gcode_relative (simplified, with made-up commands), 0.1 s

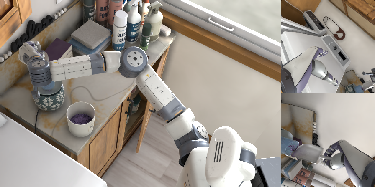R 594 -640 361, -41 -80 -44, 89 -45 -1, 10, tips 16 34 124, 24 58 126, 7 60 125, -10 43 55, -22 42 51. L 483 -6 353, 35 -91 -19, -93 -37 5, 96, tips 15 12 123, 21 -106 124, 4 -106 125, -13 -107 122, -28 -104 102. Base. Camera 479 359 1387, -19 -59 -79, -98 16 12

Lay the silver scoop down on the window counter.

T1 G91 G1 X0.8 Y0.9 Z-0.3 A0.0 B0.0 C0.0 S0.0
